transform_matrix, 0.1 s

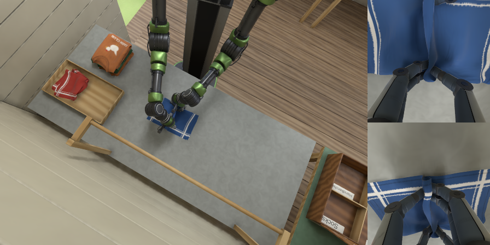R 589 -54 20, -4 -1 -100, -25 -97 1, 0, tips 0 -13 145, 12 3 146, -12 3 147. L 468 -25 20, 8 0 -100, -24 -97 -2, 0, tips 0 11 143, 12 -3 146, -12 -5 144. Base. Camera 837 55 1157, -25 -2 -97, -26 96 5
right matrix: 0.969 -0.245 -0.037 0.589 -0.246 -0.969 -0.006 -0.054 -0.034 0.015 -0.999 0.020; gripper: 0.000; thumb: 0.000 -0.013 0.145; index: 0.012 0.003 0.146; middle: -0.012 0.003 0.147
left matrix: 0.967 -0.243 0.081 0.468 -0.244 -0.970 0.000 -0.025 0.079 -0.020 -0.997 0.020; gripper: 0.000; thumb: 0.000 0.011 0.143; index: 0.012 -0.003 0.146; middle: -0.012 -0.005 0.144
base: 0.000 0.000 0.000

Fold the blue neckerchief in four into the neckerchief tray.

right matrix: 0.967 -0.249 -0.047 0.589 -0.249 -0.968 0.002 -0.054 -0.046 0.009 -0.999 0.038; thumb: 0.000 0.010 0.132; index: 0.012 -0.015 0.136; middle: -0.012 -0.017 0.136
left matrix: 0.966 -0.244 0.082 0.468 -0.244 -0.970 -0.010 -0.025 0.082 -0.011 -0.997 0.038; thumb: 0.000 -0.007 0.133; index: 0.012 0.015 0.136; middle: -0.012 0.009 0.137
